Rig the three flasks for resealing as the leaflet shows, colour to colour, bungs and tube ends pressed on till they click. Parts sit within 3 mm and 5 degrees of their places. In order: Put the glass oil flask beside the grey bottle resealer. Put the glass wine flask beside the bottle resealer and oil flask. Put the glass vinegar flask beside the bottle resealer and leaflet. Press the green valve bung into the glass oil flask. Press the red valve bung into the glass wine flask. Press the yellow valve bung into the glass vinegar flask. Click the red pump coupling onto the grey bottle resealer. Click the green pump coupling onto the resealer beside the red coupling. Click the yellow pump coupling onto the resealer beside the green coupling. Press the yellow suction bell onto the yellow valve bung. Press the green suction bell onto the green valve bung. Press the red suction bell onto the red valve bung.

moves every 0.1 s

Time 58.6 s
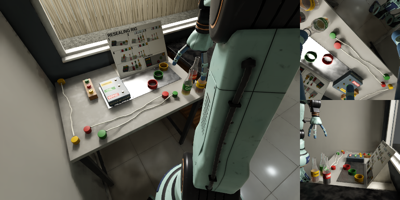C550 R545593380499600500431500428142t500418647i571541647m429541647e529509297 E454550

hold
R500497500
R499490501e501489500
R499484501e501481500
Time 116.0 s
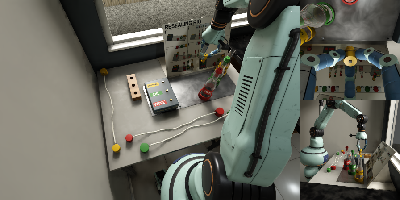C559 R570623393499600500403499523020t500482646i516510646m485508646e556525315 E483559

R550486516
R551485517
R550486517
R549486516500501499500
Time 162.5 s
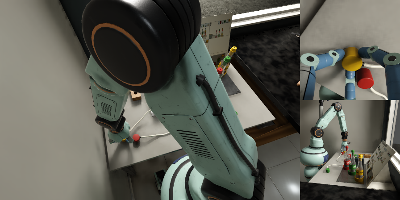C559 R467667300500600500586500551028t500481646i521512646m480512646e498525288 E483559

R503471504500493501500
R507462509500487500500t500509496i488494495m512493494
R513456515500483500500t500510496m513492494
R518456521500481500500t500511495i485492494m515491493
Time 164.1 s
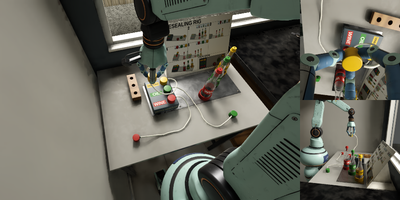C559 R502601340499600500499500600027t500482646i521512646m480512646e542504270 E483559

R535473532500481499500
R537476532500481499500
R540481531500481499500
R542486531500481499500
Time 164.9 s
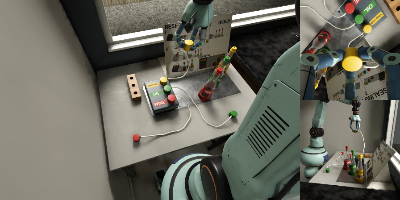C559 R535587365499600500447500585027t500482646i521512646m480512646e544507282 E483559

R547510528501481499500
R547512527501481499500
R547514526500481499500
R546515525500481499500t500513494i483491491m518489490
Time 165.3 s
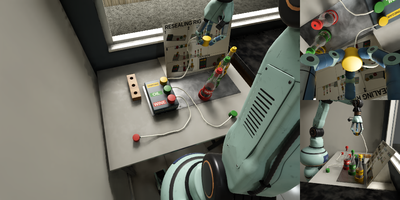C559 R558592378499600499423499564027t500482646i521512646m480512646e550512294 E483559

R546516525501481499500
R547516525501481499500
R547515526501481499500
R546515526501481499500
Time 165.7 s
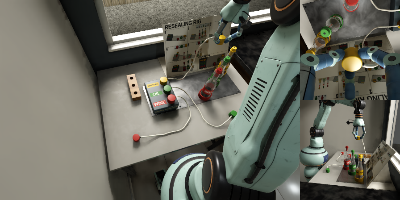C559 R578598389499600500408499539027t500482646i520512645m480511646e558519306 E483559

R547515526500480499500
R547515525500481499500
R545515524501482499500
R542514523501483499500
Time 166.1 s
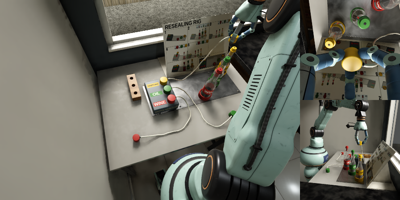C559 R598604400499600499401499511027t500482646i520512645m480511646e568532319 E483559

R532511518501487499500
R521508512500491500500
R510503506t500510496i486492494m516491492
Rt500508497i489494496m513493494
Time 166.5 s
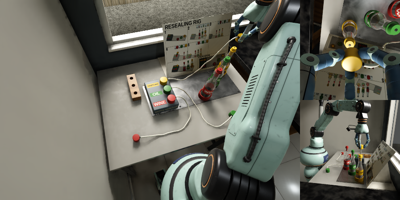C559 R608607405499600499400499497027t500482646i520512645m480511646e575542326 E483559

R499500500501500499500i489494495
hold
hold
hold
hold
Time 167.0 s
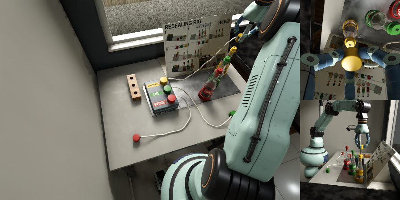C559 R608607406500600500400500497028t500481646i521512646m480511646e575541325 E483559

R501506500t500511495i486492493m516492492
R501513501t500515493i480489490m521489488
R501519501t500516492i480489489m522488487
R501520501500501500500i479489489
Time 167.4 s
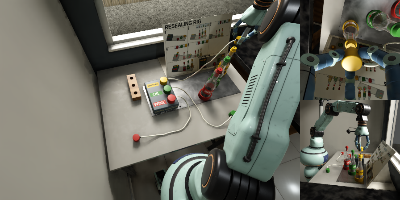C559 R608612406500600500400500497027t500482646i521512646m481511646e575542326 E483559

R501516500
R500511500
R500508500
R500507500
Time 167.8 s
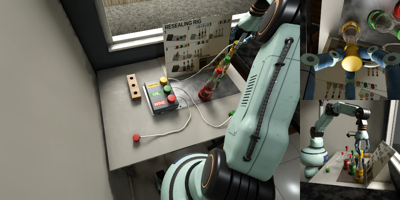C559 R609618406500600500400500498027t500482646i521512646m481511646e575543326 E483559

R500507500
R500507500
R500508500
R500510500t500518491i476487486m524486485
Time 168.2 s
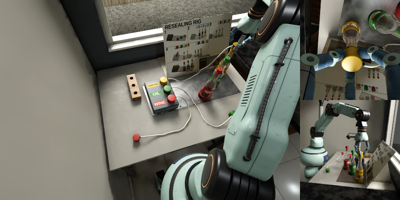C559 R609620406500600500400500498027t500482646i521512645m481511645e575544327 E483559

R500511500t500520489i474486484m527485483
R500512500t500522488i471484482m529484481
R500514500
R500513501
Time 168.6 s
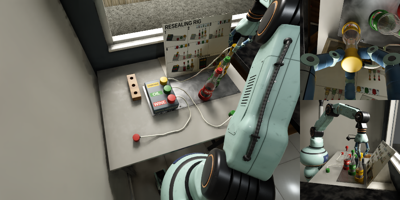C559 R609622406500600501400500498026t500482645i520511645m481511645e575544327 E483559

R500513500t500523487i472484483m528484482
hold
R500513501
hold
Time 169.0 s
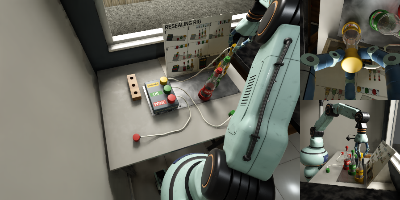C559 R609623406500600501400500498026t500482645i520512645m481511645e576544328 E483559

R500512501
R500507501
R500502500
R500497500
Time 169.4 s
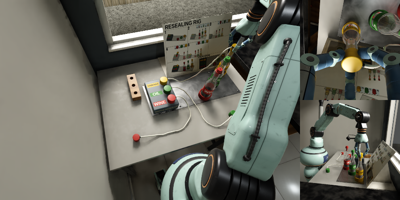C559 R609622406500600500400500498026t500482645i520512645m481511645e575544327 E483559

R500493500
R500493500t500520489i474485484m526485484
Rt500521488i473484483m527484483
Rt500523487i471484481m528483481
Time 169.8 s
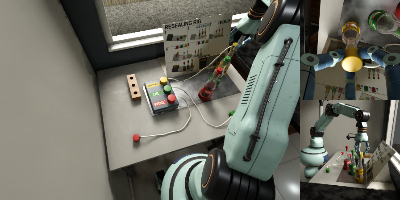C559 R609621406500600500400500498026t500482645i520512645m481511645e575544327 E483559

hold
hold
R500501500
R500504500
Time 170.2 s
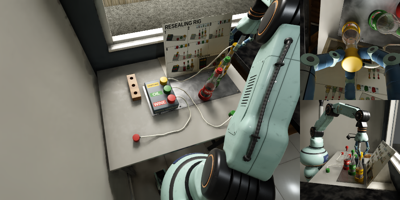C559 R609621406500600500400500498026t500482645i520512645m481511645e575544327 E483559

R500505500
R500504500t500517491i478487487m522487487
R499501500t500506498i492495497m508495497
R499500500t500499500i501500500m499500500
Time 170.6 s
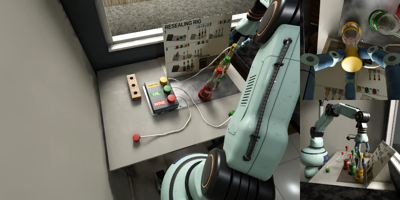C559 R609622406500600500400500498027t500482646i520512645m480511645e575544327 E483559

Rt500497500i502502500m498502500
Rt500496499i504503500m496503500
Rt500488500i508505500m492505500
Ri507504501m494504501
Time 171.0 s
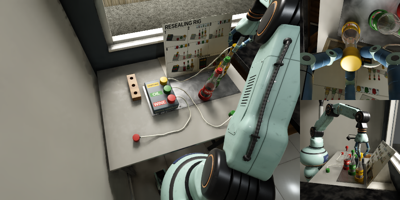C559 R609622406500600500400500498039t500475646i525515645m476514646e575544327 E483559

Rt500493501i503501501m497502501
hold
R500499499
R500491499
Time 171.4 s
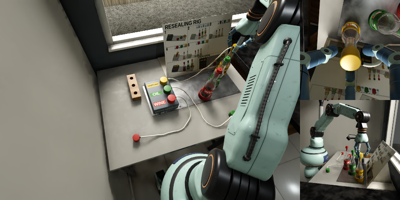C559 R609622406500600500400500498048t500468646i528516646m472516647e575544327 E483559

R501483499t500494500i504503500m495502500
R501479494
R501479486500499500500m496502500
R502486471500498500500t500499500
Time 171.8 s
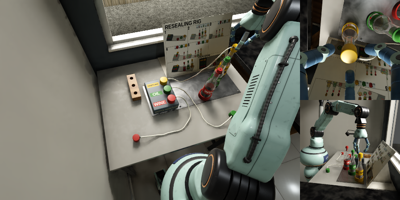C559 R609614403500600500400500497058t500463647i532519646m468518647e575539323 E483559

R503497457500497500500
R504508450500497500500
R505518450499497500500
R505529454499497500500
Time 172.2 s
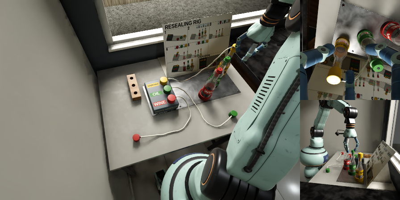C559 R611617383500600501400500493059t500463647i532519646m468518647e572525310 E483559

R505535459499497500500
R503539461499497500500
R501540462499497500500
R497539461500497500500
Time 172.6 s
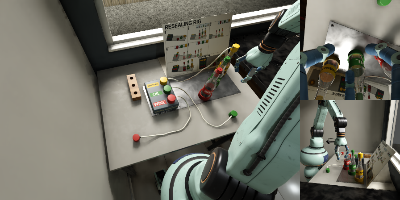C559 R612633366500600500401500488059t500463647i532519646m468518647e573522305 E483559

R495537460500497500500
R492534459500497500500
R490533458499497500500
R490531459499497500500
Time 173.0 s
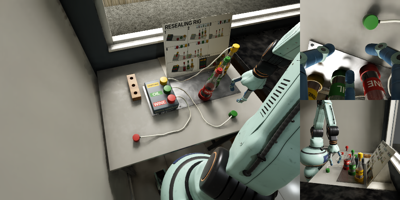C559 R609649348500600500401500484059t500463647i532519646m468518647e574521302 E483559

R491529462500497500500
R493523471500498500500
R496515482
R498507492
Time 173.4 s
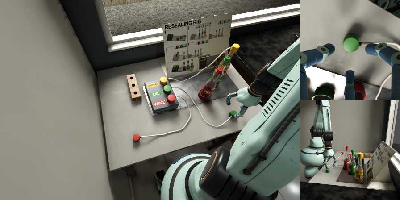C559 R606659335500600500402500481059t500463647i532519646m468518647e577521302 E483559

R499502497
R500500499500499500500
R500500500
hold
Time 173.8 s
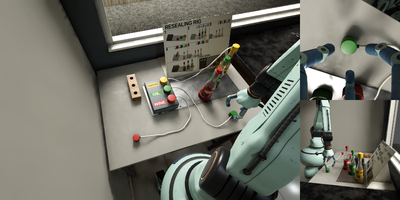C559 R606660334500600500402500480059t500463647i532519646m468518647e577521302 E483559

R500501500t500505500i496497500m504498500
R502505499500495500500
R504509498500490500500t500505500i496497500m504497500
R505513498500489500500t500501500i498499500m502499500
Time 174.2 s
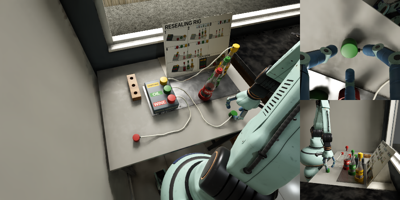C559 R607662334500600500404500471049t500468647i528516646m472516647e578523303 E483559

R504516499500491500500t500505499i494497498m506496498
R502516499t500505500i496498500m504498500
R500514500m504498500
R500508500t500504501i498499501m503499501
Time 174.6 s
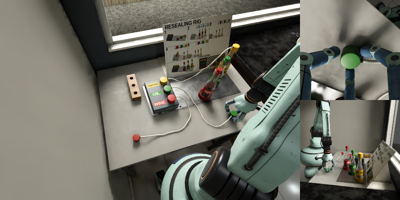C559 R608668333500600500406500465040t500473646i525514646m476514646e582527307 E483559

Rt500504500i497498500m504498500
R500500500t500505500i496498500m504498500
Rt500505500i496498500m504497500
Rt500505500i496498500m504498500
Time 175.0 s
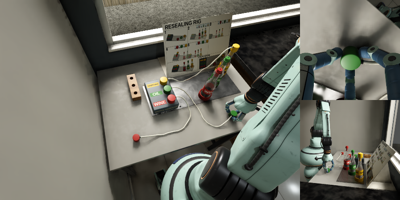C559 R608669333500600500406500466032t500477647i522513647m480512647e582527307 E483559

R500499500t500501499i499499499m501499499
R500493500t500506497i493496497m507496497
R499484500t500511495i486492493m513492493
R496472501500502500500t500516493i481489490m519489490
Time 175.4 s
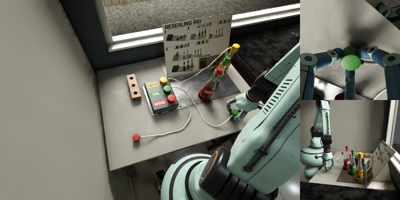C559 R608664333500600500406500466028t500479646i520512646m481511646e580525305 E483559

R492462502500504500500
R482458505499505500500
R473457508499506500500i483489491
R467458511500506500500
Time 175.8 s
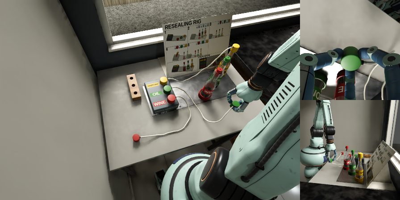C559 R599646336501600500404501474028t500479646i520512646m482511646e569515295 E483559

R466461512500506501500
R465461513500506501500
R466461514500505501500
R466461516500506501500
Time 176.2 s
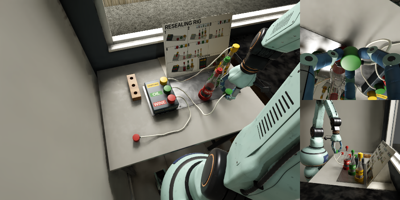C559 R584628342500600501402501482028t500479646i520512646m482511646e556508284 E483559

R466463518499506501500
R468464523500506501500
R470466528500506501500
R474470536500506501500
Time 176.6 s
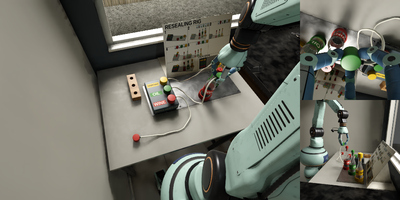C559 R572614350500600500401500490028t500479646i520512646m482511646e550506279 E483559

R482476543500506501500
R497484547500505501500
R512489548500505501500
R528493541500506500500
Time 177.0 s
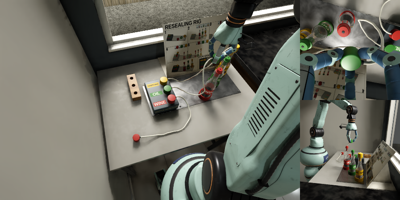C559 R569606369500600499400500498028t500479646i520512646m482511646e552511291 E483559

R540496533501506500500
R543497527501506500500
R542498522501505500500
R532499516501504500500
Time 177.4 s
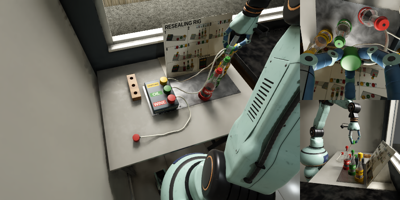C559 R588605383499600500400499507028t500479646i520512646m482511646e560518303 E483559

R521499511
R510499505500501499500
hold
R500500500i483488491m518491491
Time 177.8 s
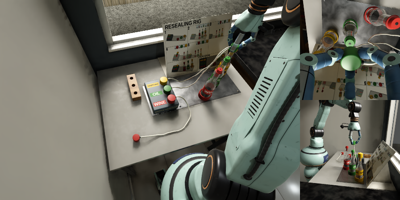C559 R592604385500600500400500509028t500479646i520512646m482511646e563520306 E483559

hold
hold
hold
R500506500t500517492i479487488m521489488
